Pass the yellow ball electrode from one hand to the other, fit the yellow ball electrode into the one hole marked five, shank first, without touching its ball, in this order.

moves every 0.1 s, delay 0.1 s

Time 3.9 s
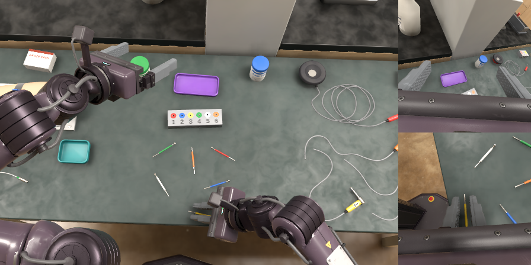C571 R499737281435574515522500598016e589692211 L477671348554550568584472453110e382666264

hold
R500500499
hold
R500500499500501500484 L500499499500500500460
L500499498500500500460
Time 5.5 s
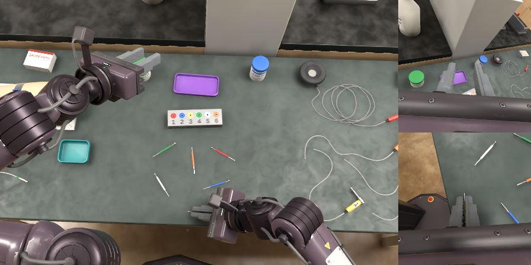C571 R499738280435574515523500597003e589692211 L477671348554549568584473453030e382666264

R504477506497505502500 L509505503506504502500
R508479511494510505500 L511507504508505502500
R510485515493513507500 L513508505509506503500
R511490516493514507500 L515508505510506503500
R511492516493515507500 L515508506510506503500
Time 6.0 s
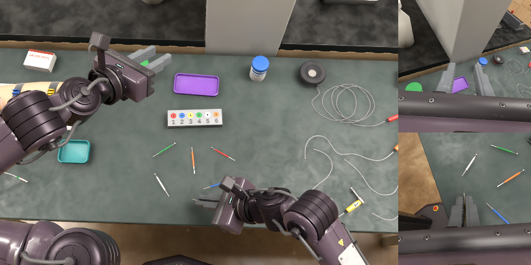C571 R503728286432571519538511592003e589690211 L483675351558543569580483443030e383666264

R511492516493515507500 L514509506510506503500
R511493516493515507500 L514509506510507503500
R511493516493515507500 L515509505510507503500
R511492516493515507500 L515509505510506503500
R511492516493515507500 L515508505510506503500e502502511
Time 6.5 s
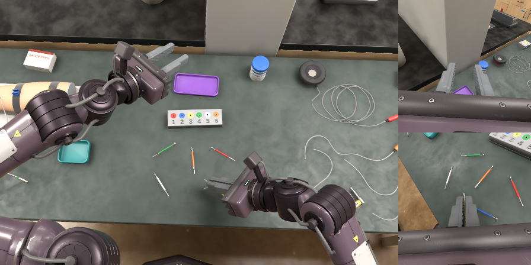C571 R510723297430564531561532572003e589692210 L493681356565533569572502431030e383666268

R512493516493515507500 L515508504510507503500e504503512
R512493516493514506500 L514508502510507502500
R512492516493514506500 L514509500510506503500
R511491516493515507500 L514507499510506503500
R512493516492515507500 L514508497510507503500
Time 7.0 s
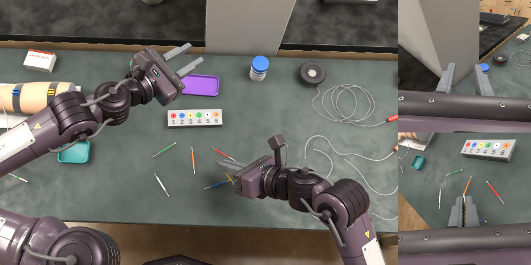C571 R515720306432561540572548550003e588693210 L500686358571525566563519425030e385666273

R512493516493515507500 L514507494510507503500
R512493516493515507500 L514507492510506503500
R512493516493515507500 L514507490510506503500
R512493516493515507500 L514507489510507502500
R513493516493515506500 L513507487510507502500
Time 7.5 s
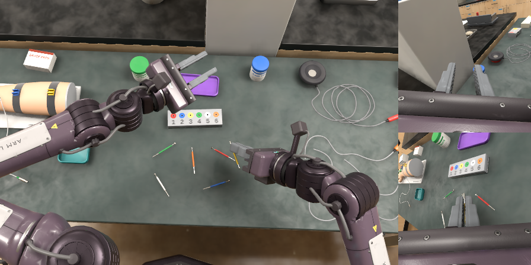C571 R522716316437559550575564520003e587694212 L508690355578518561552537423030e387665278

R512493515493514506500 L513507486510506503500
R512493515493514507500 L514506486510506503500
R513492516493515507500 L513507486510507503500e506504513
R513493516492515507500 L513507486510507503500
R512493515492515507500 L513507486510507503500
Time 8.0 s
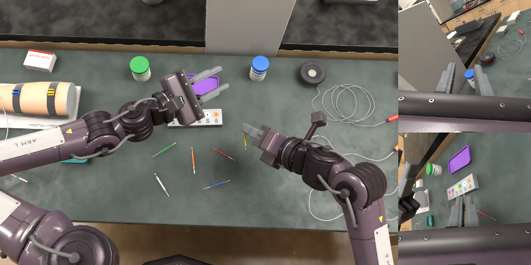C571 R529713326444559558567574489003e584693215 L516695348584512553539554426030e389665283

R513493515493515507500 L513508486509506503500
R513493515493515506500 L513507485509506503500
R513493515493515506500 L513507485510507503500
R512493515493515507500 L513507486510507503500
R512494515493515507500 L513507486510506503500
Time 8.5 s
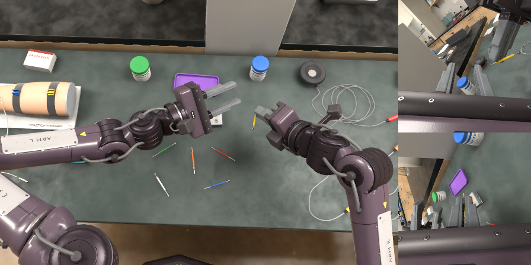C571 R536710335454562564549577460003e581689221 L523700341590508544527570433030e393665290

R512493515493514506500 L512507487509505503500
R512493513493513506500 L510506488507505503500
R509495509495511505500 L507504491506504502500
R506497506497508503500 L505502493504503501500
R504497503498504501500
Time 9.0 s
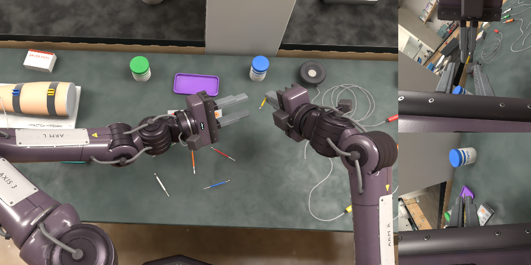C571 R542707343463565566529576441003e577683226 L529703336593507537517580442030e397665296

hold
L500499498
L500499498501500500500
hold
hold
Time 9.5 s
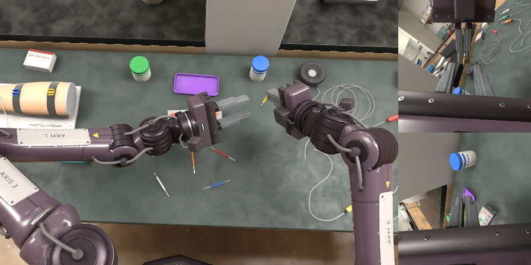C571 R543707344464566566527575440003e576682227 L529703335593506536517580443030e398665297

hold
hold
R500499498500500501500
L500498497
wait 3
L507500503499500500488
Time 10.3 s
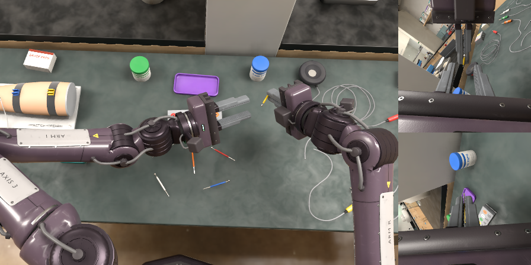C571 R543707344463566566526575440003e576682227 L529703335593506536517580443030e398665297

L514500507
L518500507500501500500
L519501506
L516500505
L511499502
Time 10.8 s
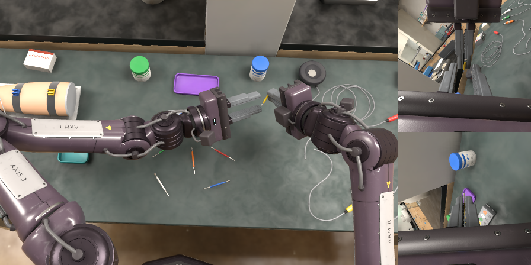C571 R543707344463566566526575440003e576682227 L537704338593507535516580442018e404667304

L505499500
hold
hold
L499499499500500500482
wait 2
L500499498
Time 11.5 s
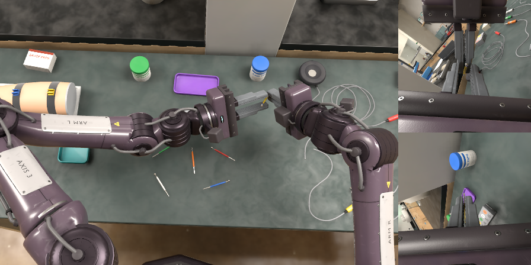C571 R543707344463566566526575440003e576682227 L540704340593507535516580442018e407667306

hold
hold
hold
hold
R500500498500500500519
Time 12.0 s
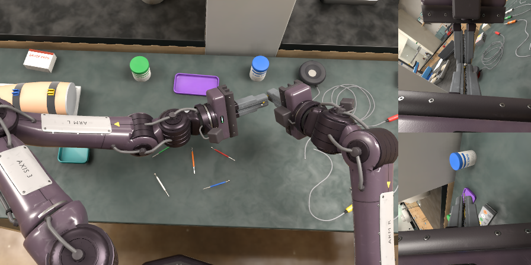C571 R543707344463566566526575440003e576682227 L540704340593507535516580442002e407667306

hold
hold
hold
hold
hold
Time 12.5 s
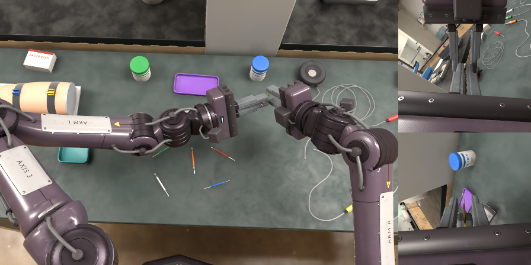C571 R543707344463566566526575439022e576682227 L540704340593507535516580442002e407667306

R502494494
R506487487
R506484481502498498500 L498500499498499501500
R503486479504495494500 L496501499496497501500
R497492482506493490500 L492501500493495501500
